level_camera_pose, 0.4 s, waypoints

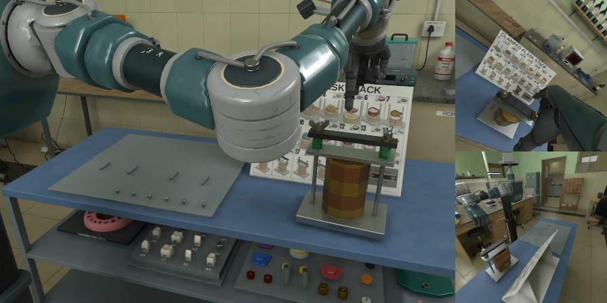R 245 220 738, 0 100 -1, 40 1 92, 70, tips 15 -11 123, 15 104 124, 6 43 74, -10 40 66, -22 39 59. Base. Camera 1397, -1 41 91, 100 2 0
R561555434500600499540501592070t500500500i500500500m500500500r500500500l500500500 B500500500

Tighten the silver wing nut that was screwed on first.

R561555435499600499539501592072t500499500i500501500
